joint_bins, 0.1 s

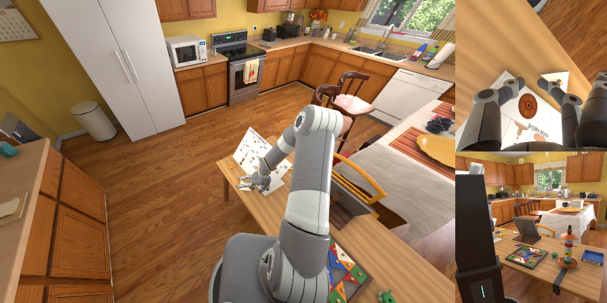R joints 10 53 12 115 -31 17 -60, 522 21 80, 1 5 -100, 18 98 5, 23, tips 0 -24 176, 30 124 158, 0 22 178, -30 124 157. Torso joints 875. Base. Camera 18 165 1002, 66 7 -75, 11 -99 0

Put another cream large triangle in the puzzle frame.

120 133 130 118 127 135 128 38 128 128 128 128 128 128 128 128 128 128 128 128 128 128 128 128
